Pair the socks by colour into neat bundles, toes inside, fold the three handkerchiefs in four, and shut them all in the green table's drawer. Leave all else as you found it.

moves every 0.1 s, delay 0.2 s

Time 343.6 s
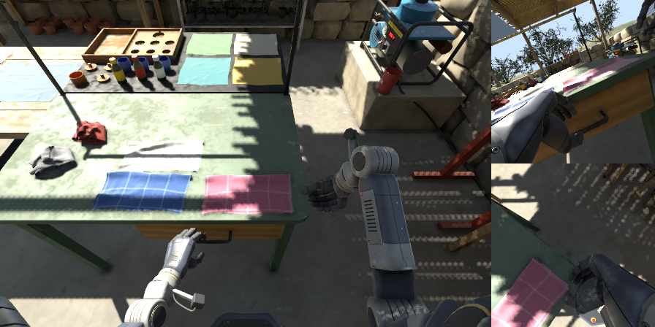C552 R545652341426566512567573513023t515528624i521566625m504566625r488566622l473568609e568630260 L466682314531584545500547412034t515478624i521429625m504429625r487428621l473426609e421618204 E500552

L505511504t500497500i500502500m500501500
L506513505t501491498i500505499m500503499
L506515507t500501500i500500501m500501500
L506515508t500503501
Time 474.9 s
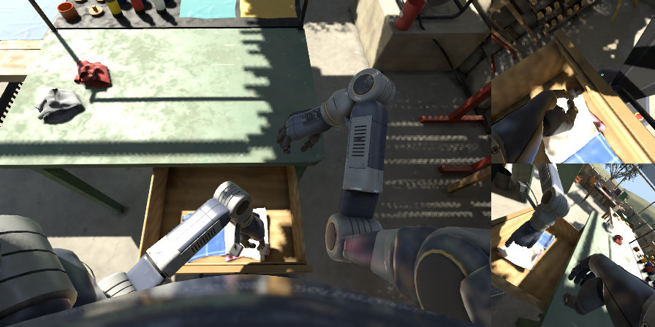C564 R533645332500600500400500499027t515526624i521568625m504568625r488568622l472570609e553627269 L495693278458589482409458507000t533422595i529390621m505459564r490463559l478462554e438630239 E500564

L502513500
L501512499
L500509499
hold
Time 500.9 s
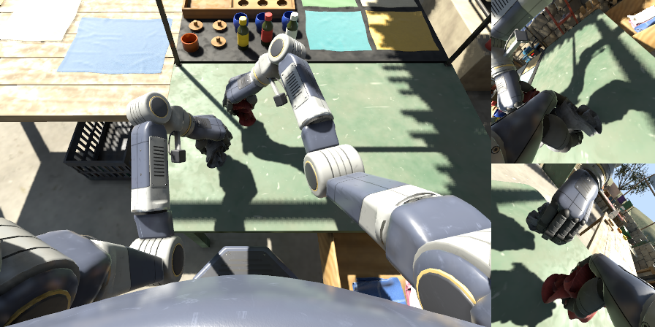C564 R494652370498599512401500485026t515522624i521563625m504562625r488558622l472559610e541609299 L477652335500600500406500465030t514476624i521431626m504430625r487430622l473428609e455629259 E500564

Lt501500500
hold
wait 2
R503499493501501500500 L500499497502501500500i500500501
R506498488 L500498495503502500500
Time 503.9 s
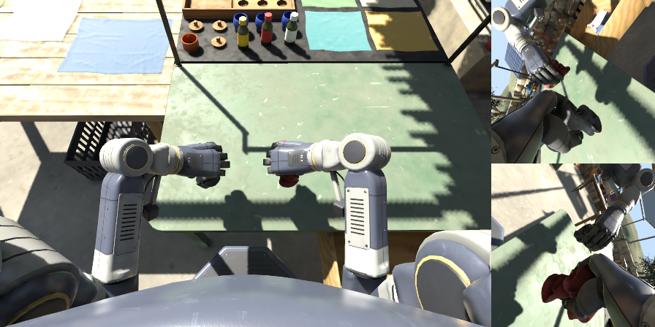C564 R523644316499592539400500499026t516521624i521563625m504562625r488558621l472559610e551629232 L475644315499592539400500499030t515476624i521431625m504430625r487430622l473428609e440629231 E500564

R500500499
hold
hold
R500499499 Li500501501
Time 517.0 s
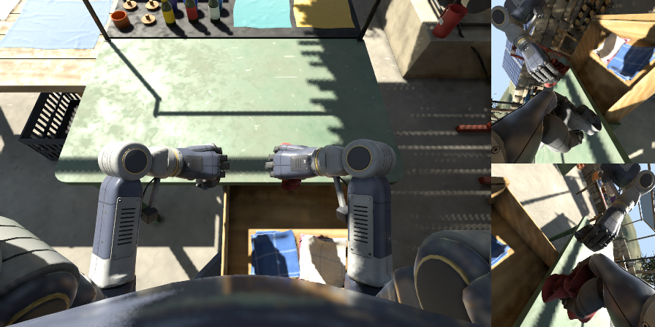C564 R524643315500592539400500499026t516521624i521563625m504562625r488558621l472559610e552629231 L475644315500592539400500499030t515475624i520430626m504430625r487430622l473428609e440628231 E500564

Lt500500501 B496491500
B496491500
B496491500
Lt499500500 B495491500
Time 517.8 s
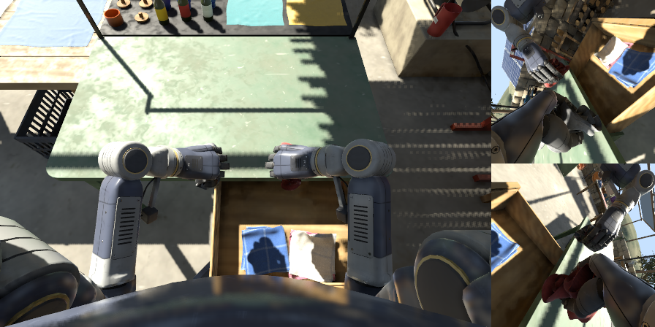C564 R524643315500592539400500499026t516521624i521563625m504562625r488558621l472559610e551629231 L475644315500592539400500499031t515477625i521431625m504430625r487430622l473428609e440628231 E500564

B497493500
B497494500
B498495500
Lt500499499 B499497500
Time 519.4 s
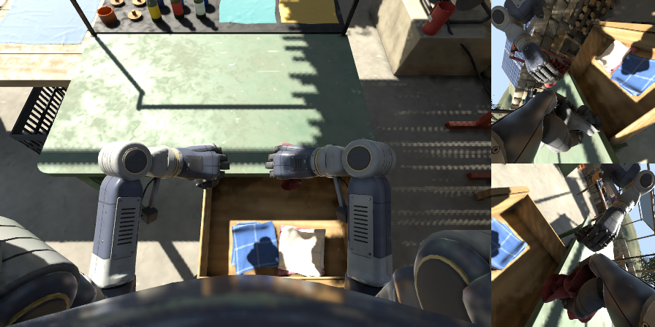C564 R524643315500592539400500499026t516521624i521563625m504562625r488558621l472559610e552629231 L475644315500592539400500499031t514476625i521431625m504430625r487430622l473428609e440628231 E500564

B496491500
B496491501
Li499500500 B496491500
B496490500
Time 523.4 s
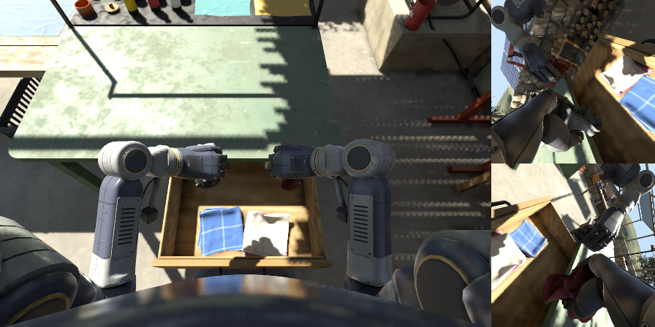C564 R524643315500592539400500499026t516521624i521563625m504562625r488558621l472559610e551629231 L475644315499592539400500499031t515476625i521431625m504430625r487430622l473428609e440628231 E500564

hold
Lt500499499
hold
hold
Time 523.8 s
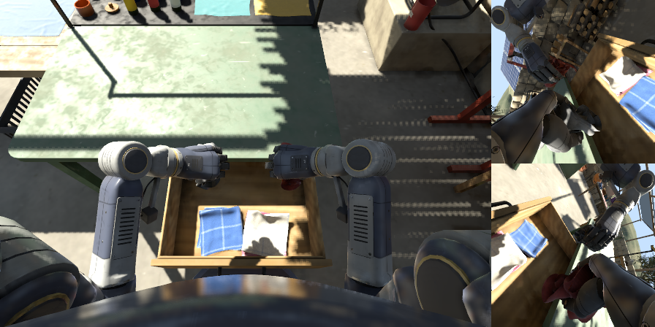C564 R524643315500592539400500499026t516521624i521563625m504562625r488558621l472559610e551629231 L475644315499592539400500499031t515476624i521431625m504430625r487430622l473428609e440628231 E500564

hold
R500500499 L500500499i501500500
R500503499 L500503499
R499506499 L499506499
R498508499 L499508499t500499500
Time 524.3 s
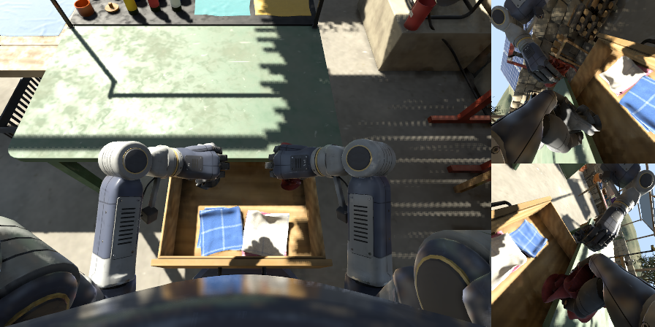C564 R524644315500592539400500499026t516521624i521563625m504562625r488558621l472559610e551629231 L475644315500592539400500499031t515476624i521430625m504430625r487430622l473428609e440628231 E500564

R498510498 L499510498
R499511498 L499511498
R499511499 L498511499t500499501i499501500
R498512499 L498512499
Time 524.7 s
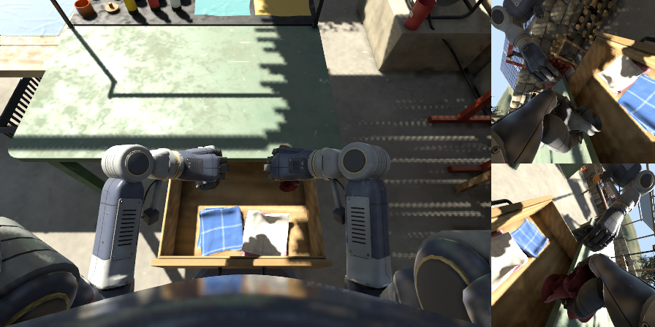C564 R523648315500592539400500499026t516521624i521563625m504562625r488558621l472559610e552628229 L474648315499592539400500499031t515476624i522430625m504430625r487430622l473428609e438628228 E500564

R498513499 L498513499
R498513499 L499513499
R498513499 L499514499
R498515499 L498515499t501500499
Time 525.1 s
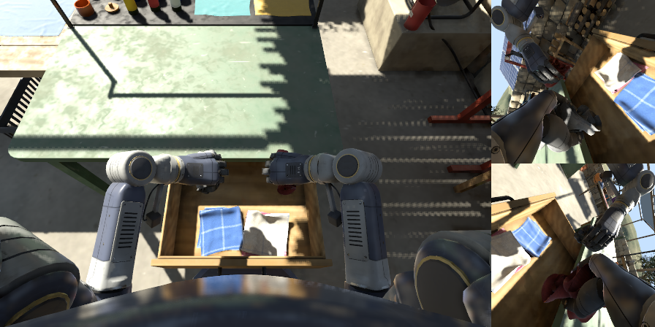C564 R522654315500592539400500499026t516521624i521563625m504562625r488558621l472559610e552628226 L474654315500592539400500499030t515476625i521431625m504430625r487430622l473428609e437627226 E500564

R498515499 L498515499
R498515499 L499515499
R498516499 L499515499
R498516499 L499516499t499500500
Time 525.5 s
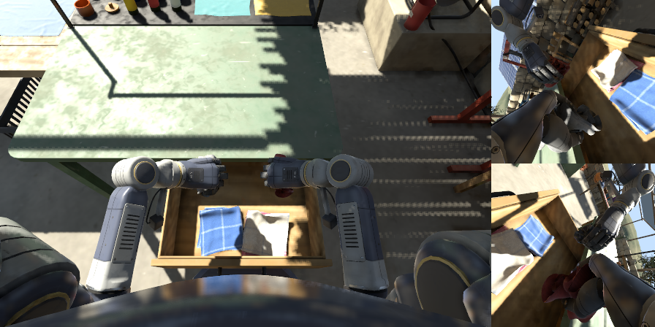C564 R521660315500592539400500499026t516521624i521563625m504562625r488558621l472559610e552627225 L473661315500592539400500499031t516476624i521431625m504430625r487430622l473428609e436626224 E500564

R499516499 L499516499i501501500
R499516499 L499516499t499499500
R499516499 L499516500
R499516499 L500516500
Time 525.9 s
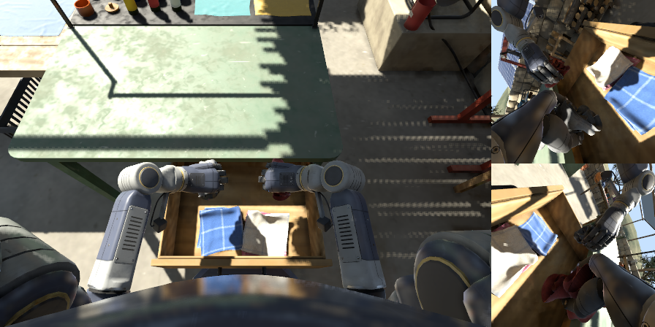C564 R521667315500592539400500499026t516521624i521563625m504562625r488558621l472559610e552627224 L472667315499592539400500499031t515476624i521431625m504430625r487430622l473428609e436626223 E500564

R500517499 L500516500
R500517501 L500516501i499500500
R501516503 L500516503
R501515506 L500515505
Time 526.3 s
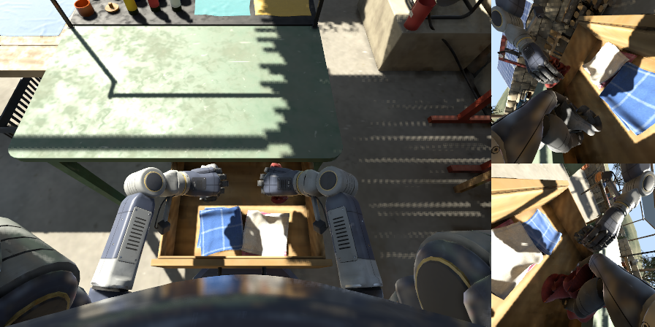C564 R520676315500592539400500499026t516521624i521563625m504562625r488558621l472559610e552627223 L472676315499592539400500499031t515476624i522431625m504430625r487430622l473428609e436626223 E500564

R500515507500501500500 L500515507
R500514509 L500515509
R500514509 L500514509
R500514510 L500514509
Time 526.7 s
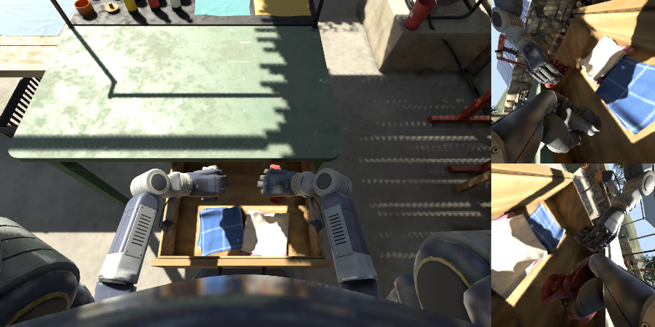C564 R520683318500592539400500500026t516521624i521563625m504562625r488558621l472559610e552628227 L472683318500592539400500499031t515476624i521431625m504430625r487430622l473428609e438627227 E500564

R500514509 L500514509
R500513508 L500513509
R500513507 L500513507i501500500
R500513506 L500513506
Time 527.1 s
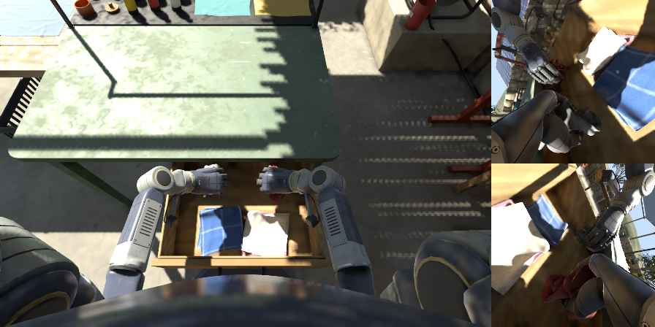C564 R520689323500592539400500500026t516521624i521563625m504562625r488558621l472559610e552629232 L472690322500592539400500499031t515476624i521431625m504430625r487430622l473428609e441629232 E500564

R500513505 L500513505
R500512504 L500512504
R500511504 L500511504
R500511504 L500510504
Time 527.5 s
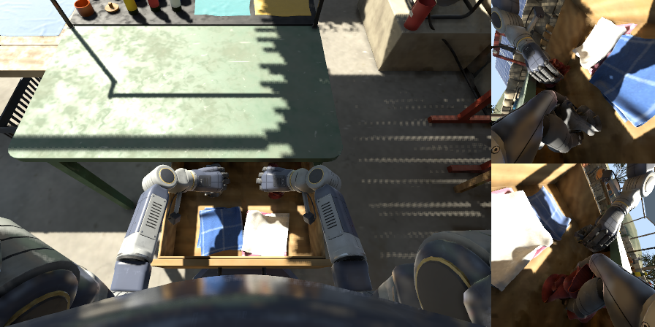C564 R520696326500592539400500500026t516521624i521563625m504562625r488558621l472559610e552630236 L472696325500592539400500500031t515476624i522430626m504430625r487430622l473428609e443630235 E500564

R500510504 L500510503i499500499
R500509503 L500510503
R500509502 L500509502t499499500
R501508502 L500507502
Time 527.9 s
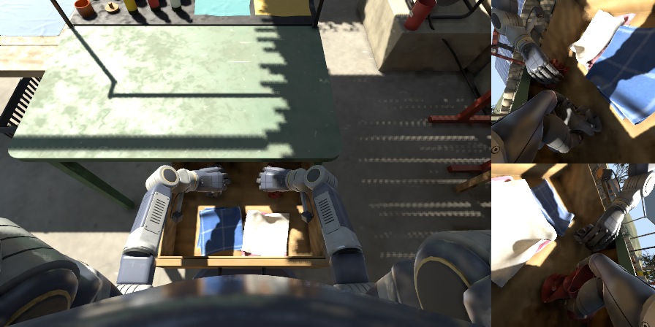C564 R520701328500592539400500500026t516521624i521563625m504562625r488558621l472559610e552630239 L472701327500592539400500499031t515476624i521430625m504430625r487430622l473428609e445630238 E500564

R500506501 L500506502
R500503500 Li500500501
hold
hold
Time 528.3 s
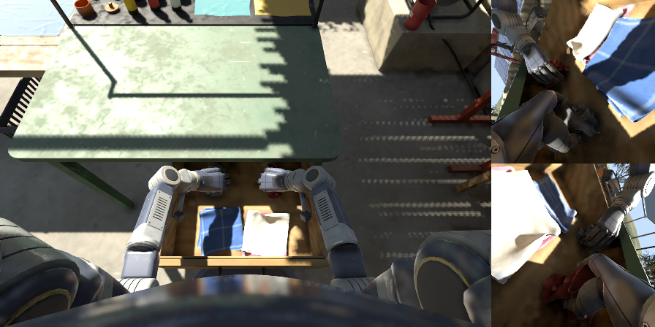C564 R520704328500592539400500500026t516521624i521563625m504562625r488558621l472559610e552630240 L472704328500592539400500499031t514476624i521430625m504430625r487430622l473428609e446630240 E500564

L500500499
hold
R500501500 L500502500t501500500
R500503501 L500503500i500501500
R500504501 L500504500
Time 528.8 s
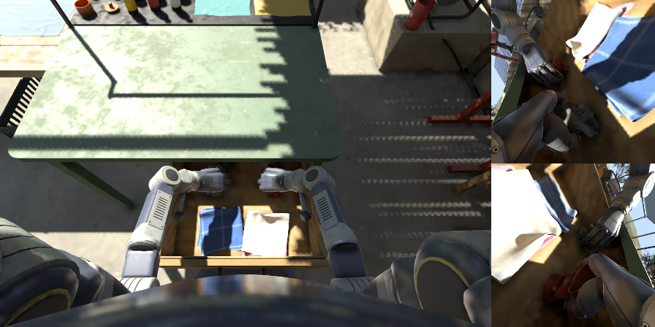C564 R520704329500592539400500500026t516521624i521563625m504562625r488558621l472559610e552630241 L472704329500592539400500499031t514476624i521430626m504430625r487430622l473428609e446630240 E500564

R500504500 L500504500
Li501501499
hold
R500500499
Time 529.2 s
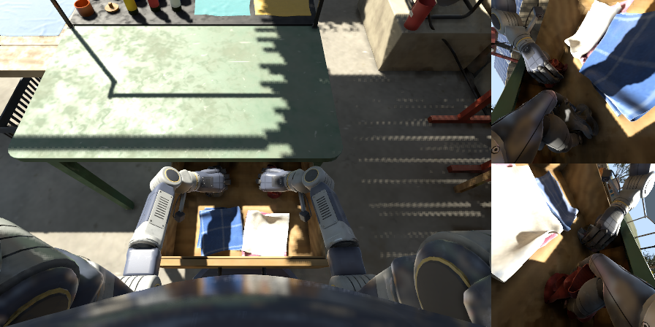C564 R520706329500592539400500500026t516521624i521563625m504562625r488558621l472559610e552630242 L472706329500592539400500499031t515476624i521430626m504430625r487430622l473428609e446630241 E500564

hold
Rr500499500 Lt500504500i500496500m500496500r500495500l500495500
Rt499496501i500507501m500507501r499507502l499507502 Lt500514500i500485500m500487500r500488500l500487500
Rt499487501i500519502m500520502r499519502l499518502 Lt500526499i499474500m500480500r501483500l500483499
Rt500482500i500526500m500525500r500531500l499528499 Lt500521499i499481500m500483500r501485500l500486499
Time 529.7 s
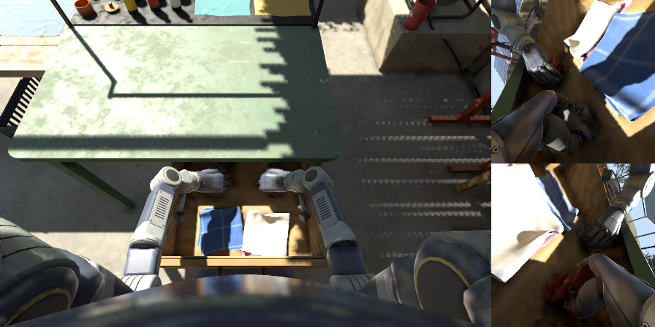C564 R520706329500592539400500500027t516521624i521563625m504562625r488558622l472559610e552630242 L472706329500592539400500499035t515478624i522428625m504428625r487428622l472425609e446630241 E500564

Rt500485500i500521499m500518500r501524499l502523497 Lt500510500i500491500r500488500
Rt500491499m500513498l501516497
Rm500506499r500507499l501508498 Li500501500l500498499
Rr500504499
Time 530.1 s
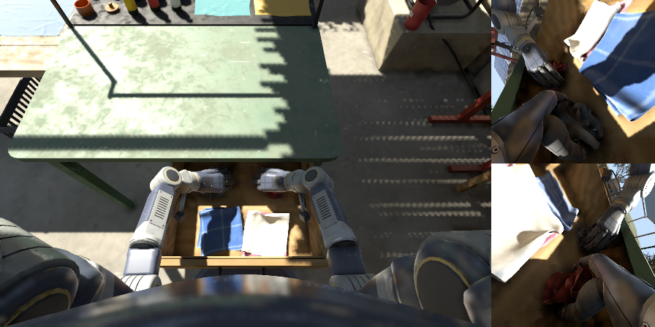C564 R520706329500592539400500500071t515503625i521590626m504588626r488588622l472589609e552630242 L472706329500592539400500499077t515500624i521407625m504409625r488408622l472408608e446630241 E500564

Lt500499500
hold
hold
hold
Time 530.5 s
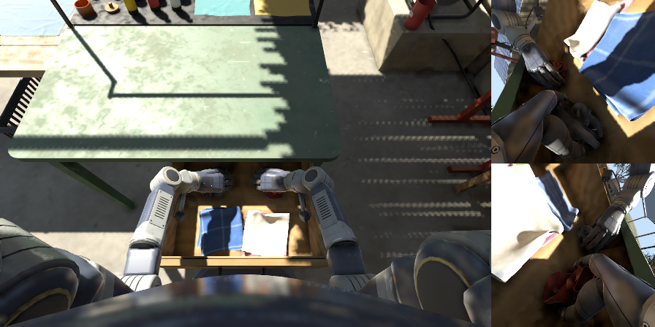C564 R520706329500592539400500500075t515502624i521591625m504591625r488592621l472593608e552630242 L472706329500592539400500499075t515498625i521408625m504409625r487407622l473410609e446630241 E500564

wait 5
Rt500497500i500504500m500504500r500503500l500503499 Lt500505500i500496500m500495500r500496500l500493497
Rt500489500i500509501m500512501r500509500l500508496 Lt500513499i500489500m500487500r500490500l499488495
Rt500482496i500519495m500520497r500520497l501512494 Lt500520495i500480495m500480497r500481496l499481490
Rt501484495i500519493m500518496r500519495l500516491 Lt500518493i500482493m500483495r500481494l500485491
Rt500487494i500514493m500513495r500514495 Li500489494m500488495
Ri500510495 Lt500504497l500496497
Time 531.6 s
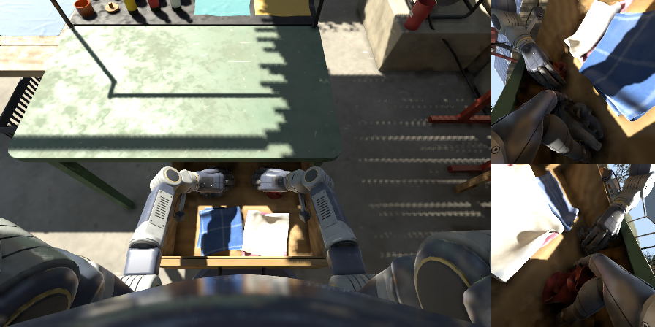C564 R520706329500592539400500500096t515487623i521605625m504607624r487607620l473601604e552630242 L472706329500592539400500499096t515514622i521393623m504393624r487393620l472396602e446630241 E500564

Rt500496498i500507496 Ll499496497
Rl499504497 Lt501502500
Ri500505497 Lt501502499
Rt500500499 Lt500500499l499496497
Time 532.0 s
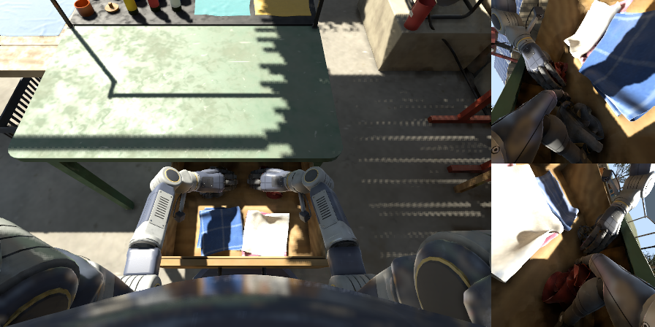C564 R520706329500592539400500500096t515478619i521612621m504616620r487616616l472610599e552630242 L472706329500592539400500499096t515521619i521385619m504385620r487384616l473392600e446630241 E500564

hold
Lt499499500
Ll499497497
hold
hold
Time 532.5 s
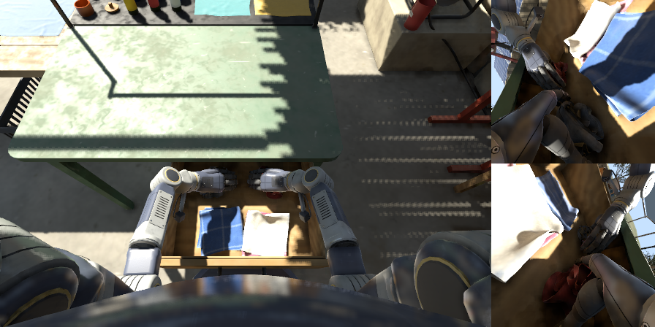C564 R520706329500592539400500500096t515479618i521613621m504616620r487616616l471613596e552630242 L472706329500592539400500499096t515521618i521385619m504385620r487384616l472390598e446630241 E500564

Ll499497497
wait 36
R500496498 L500496498
R500492497 L500492497
R500488495 L500488495
R500486494 L500487494
R500486494 L500486495
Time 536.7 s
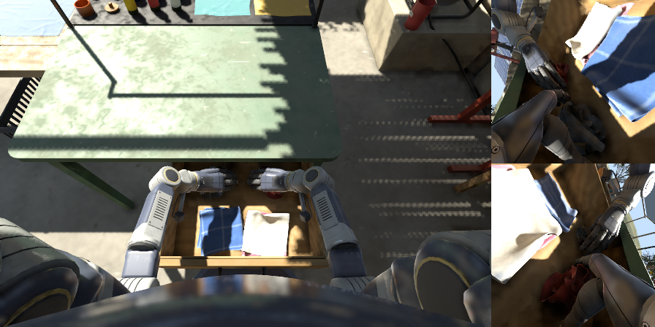C564 R520704328500592539400500500096t515479618i521613621m504616620r487616616l471613596e552630241 L472704328500592539400500499096t515521618i521385619m504385620r487384616l472390598e446630240 E500564

R500485495 L500485495
R500486494 L500485494
R500487495 L500486494
R500488495 L500489495
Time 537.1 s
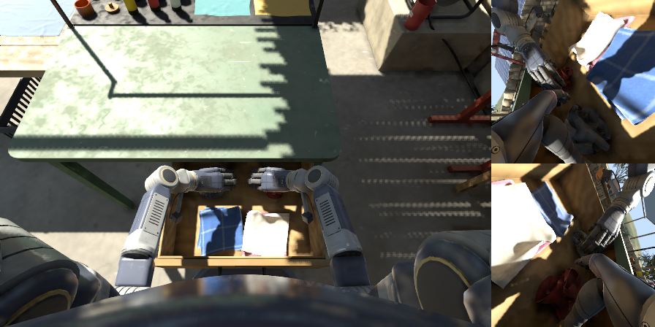C564 R520697326500592539400500500096t515479618i521613621m504616620r487616616l471613596e552630237 L472697326499592539400500499096t515521618i521385619m504385620r487384616l472390598e443630236 E500564

R500491496 L501491496
R500495498
L500498499
hold
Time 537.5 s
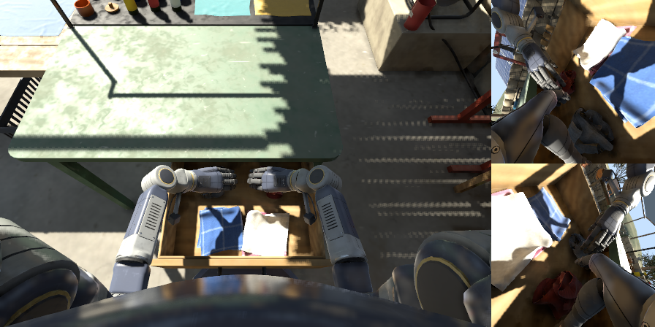C564 R520693325500592539400500500096t515479618i521613621m504616620r487616616l471613596e552629234 L472693324500592539400500499096t515521618i521385619m504385620r487384616l472390598e442629233 E500564

hold
R500492497 L500492497
R500484495 L500485495
R501480492 L499480493
R501477490 L499477490
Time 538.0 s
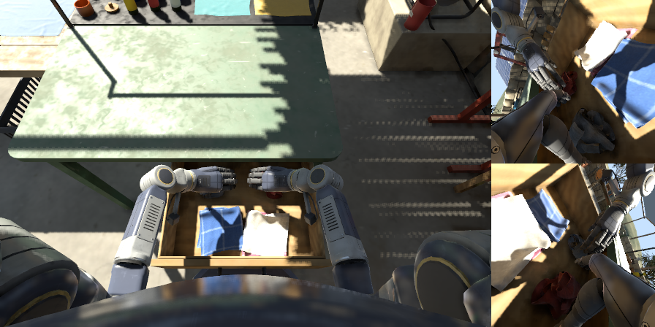C564 R520689323500592539400500500096t515479618i521613621m504616620r487616616l471613596e552629232 L472689323500592539400500499096t515521618i521385619m504385620r487384616l472390598e441629232 E500564

R502475489 L498475489
R503475487 L498475487
R504474485 L497474485
R505474484 L496474483
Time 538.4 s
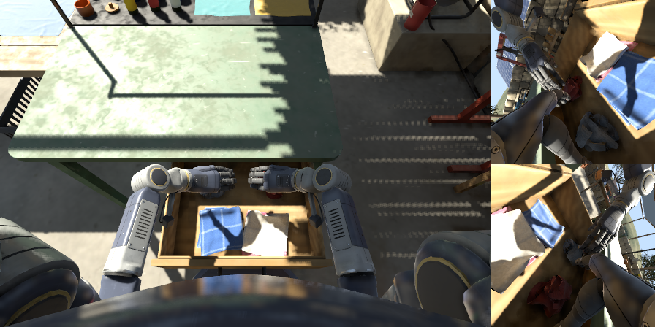C564 R521679319500592539400500500096t515479618i521613621m504616620r487616616l471613596e552628227 L471679319499592539400500499096t515521618i521385619m504385620r487384616l472390598e438627226 E500564

R506476482 L496476482e489493484
R507478480 L495478480
R509480478499500500500 L493480478499500500500
R512481477 L490481478498500500500
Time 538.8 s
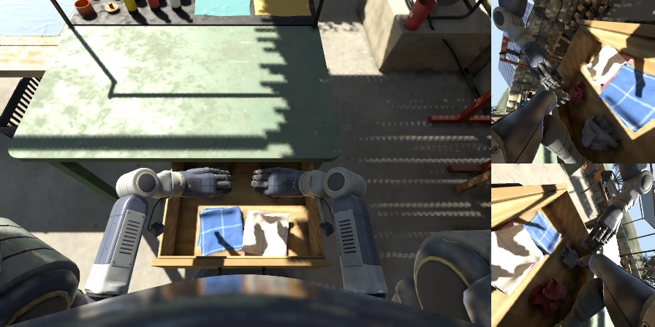C564 R524668311500592539400500500096t515479618i521613621m504616620r487616616l471613596e552625219 L469668311500592539400500499096t515521618i521385619m504385620r487384616l472390598e434624219 E500564

R518483476497500500500 L487483477497500500500
R522485476496500500500 L485484475497500500500
R524486476495500500500 L483486475496500500500
R525488475495500500500 L481488476495500500500
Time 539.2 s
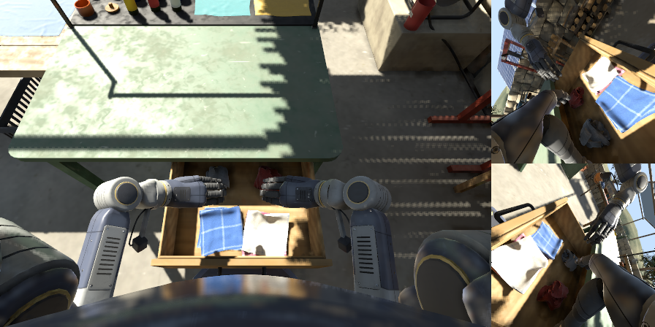C564 R531660301500593536400500500096t515479618i521613621m504616620r487616616l471613596e550621212 L464660300500593536400500499096t515521618i521385619m504385620r487384616l472390598e431619210 E500564

R526491476495500500500 L482491477495500500500
R525493478495500500500 L483493478495500500500
R522495481496500499500e492499501 L485494481496500500500
R518496485496500499500 L488496485497500500500
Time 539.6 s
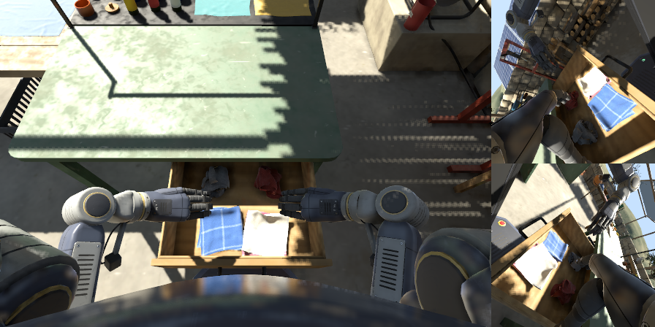C564 R541656291500595530400500500096t515479618i521613621m504616620r487616616l471613596e548620209 L457656291500595530400500499096t515521618i521385619m504385620r487384616l472390598e431616205 E500564

R510498492 L493498491
R503499498 L497499497499500501500
R501500500
hold
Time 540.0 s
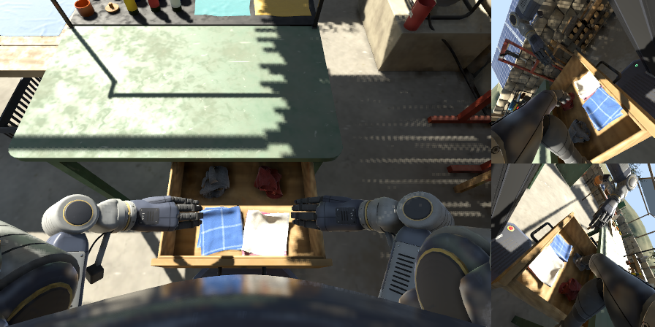C564 R547655286500596526400500500096t515479618i521613621m504616620r487616616l471613596e545619209 L452655286500596526400500499096t515521618i521385619m504385620r487384616l472390598e431612201 E500564

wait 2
L501500500
L501501501
hold
L500500500
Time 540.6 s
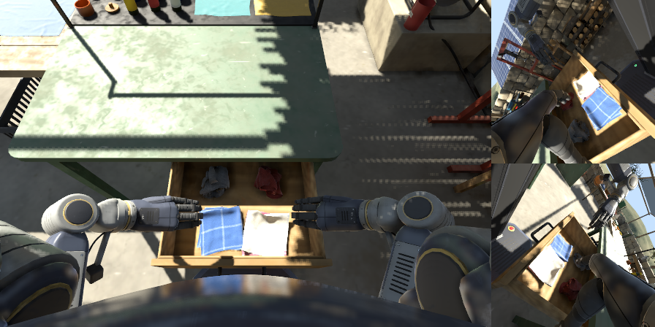C564 R547655286500597526400500500096t515479618i521613621m504616620r487616616l471613596e546620209 L453655286499597526400500499096t515521618i521385619m504385620r487384616l472390598e431613201 E500564

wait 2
Lt505497501i500498499
Lt534475504i502490495m500494499r500498499l499497498
Lt559442494i503483490m500482496r499489496l497496497
Lt556413473i504480486m500473490r497483492l494493494
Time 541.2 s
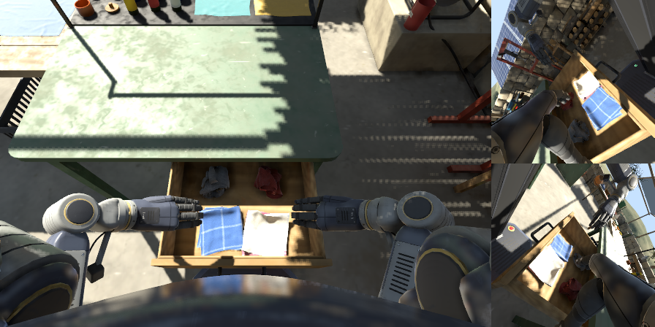C564 R547655286500597526400500500096t515479618i521613621m504616620r487616616l471613596e546620209 L452655286499597526400500499096t524516620i521382617m504384620r487384616l472389598e431613201 E500564

Lt517403456i504481483m500470484r496479488l491493493
Lt483426461m500480486r497484488l491491491
Lr498489490l493494493
Lt484487494i501500500m500499499
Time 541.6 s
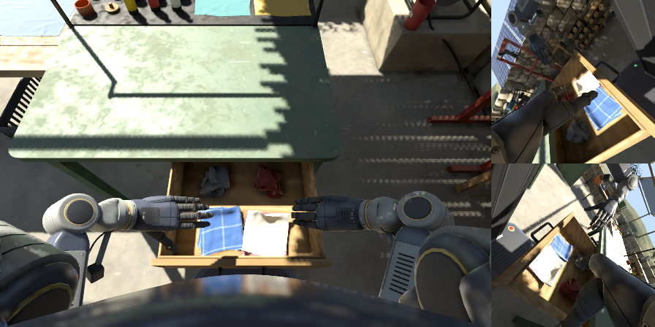C564 R547655286500597526400500500096t515479618i521613621m504616620r487616616l471613596e546620209 L452655286499597526400500499042t574411581i526359599m504350605r484361604l464383592e431613201 E500564

Lt495502505i501508509m500520515r500507506l499500499
Lt493511513i502516514m501578520r502549522l502522513
Lt486517516i502526519m501607483r506595502l511564509
Lt478519512i502520513m501586446r507594454l516580476
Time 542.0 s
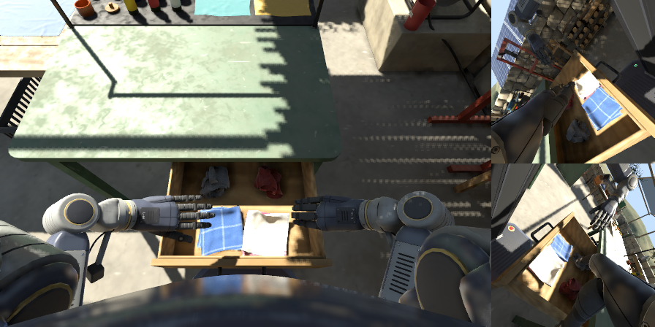C564 R547655286500597526400500500096t515479618i521613621m504616620r487616616l471613596e546620209 L452655286499597526400500499017t556402582i528365606m504375621r483371610l461385594e431613201 E500564

Lt482513507i501513508m501538445r505556442l513556453
Lt490507502i500508504m500506473l508519456
Li499506503m500500493
Lt499502501m500499495r500499494l501499494
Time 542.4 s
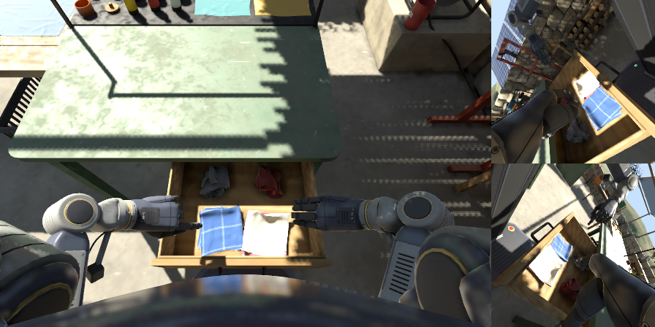C564 R547655286500597526400500500096t515479618i521613621m504616620r487616616l471613596e546620209 L452655286499597526400500499000t534420594i529386620m506461569r490464565l478463561e431613201 E500564

R500500497499500500500t500507505i500485505m500491505r500491505l500492506 L501501500499500500500i500502501
R499500492497500500500t500511506i500481505m500487505r500488505l501489507 L502503500497500500500t500502500l500500499
R499500487496500500500t500513506i500484503m500487504r500488504l501490507 L503505500496500501500
R499501485495500500500t500514503i500492499m500488501r500489501l501490505 L504507500496500501500t499500500
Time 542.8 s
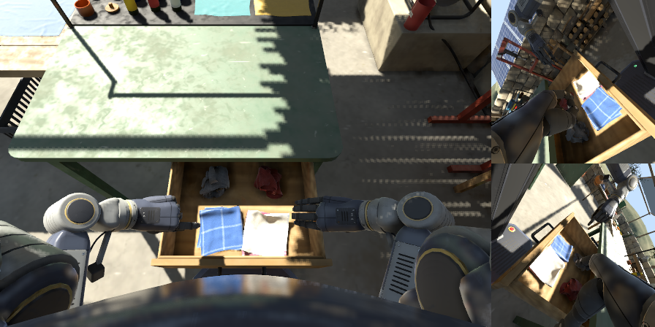C564 R547655284500597524400500500096t515484621i521600626m504609624r487609620l472607601e545619208 L453656286499597524400500499000t533422595i529390621m505460564r490463559l478462555e431613202 E500564

R498501484495500500500t500511501i500493499m500487500r500487501l500494503 L504508500495500501500t499500500
R498501483494500500500t500512500i500489500m500488500r500487500l500496502 L504508500494499502500
R498502481494500500500t500511500i500488500m500488500r500487500 L504509500494499503500
R497502480494500500500t500512500i500488500m500488500r500488500 L505510499494500503500
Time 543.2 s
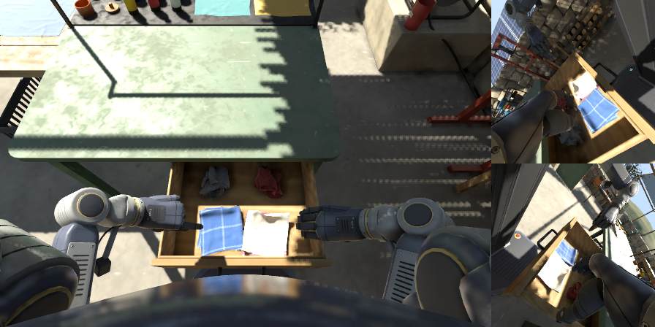C564 R546655277500599516400500500076t515500624i521588625m504593625r488593622l472597606e545616204 L454659286497599517400497499000t532422594i529390622m505460564r490463559l478463555e430616206 E500564

R497503480494500500500t500512500i500488500m500488500r500488500 L505511499494500503500
R497504480494500500500t500510500i500488500m500488500r500488500 L504512499494500503500
R497504479494500500500t500510500i500488500m500488500r500488500 L504513499494500503500
R496504479495500501500t500509500i500488500m500488500r500488500l500508496 L504514498494499504500
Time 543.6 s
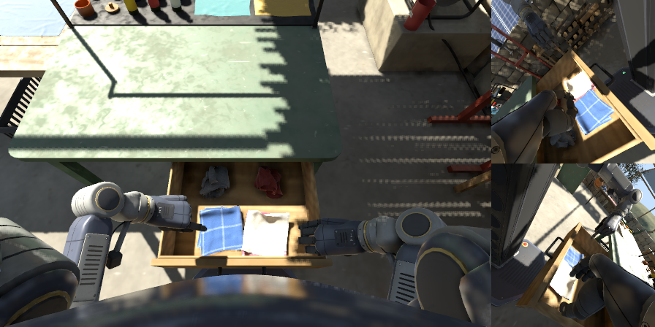C564 R545656269500600509400500500050t515512625i521574626m504580625r488580622l472597606e544613200 L456663285493599508400493499000t532422594i529390622m505460564r490463559l478463555e430618209 E500564

R496505479496500501500t500510500i500494500m500488500r500488500 L503515498494500505500
R496505479497500500500t500510500i500495500m500490500r500490500 L502515498495500505500
R495506480t500510500m500495500r500495500l500502499 L502515498495500505500
R495506480t500502499i500496499r500497500e490480486 L502517497495500505500
